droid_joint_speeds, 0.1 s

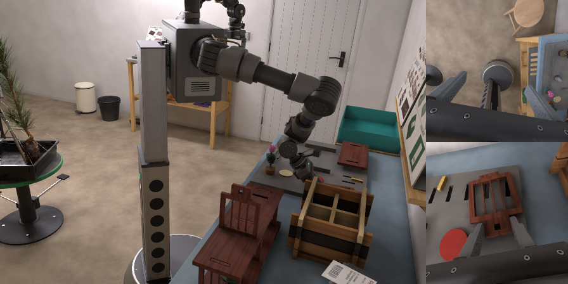R joints 78 37 -138 109 -49 -69 12, 486 -393 36, 60 -36 -71, -51 -86 0, 49. L joints 149 55 -124 136 -80 34 -166, 360 359 424, 0 0 -100, 50 -87 0, 110. Torso joints 881. Base. Camera -273 -1411 732, 27 88 -40, 96 -28 4

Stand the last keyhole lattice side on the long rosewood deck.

[0.03, 0.10, 0.22, 0.15, -0.41, -0.02, 0.18, 0.64, 0.00, 0.00, 0.00, 0.01, 0.00, 0.00, 0.01, 0.00, 0.001, 0.000, 0.000, 0.00]
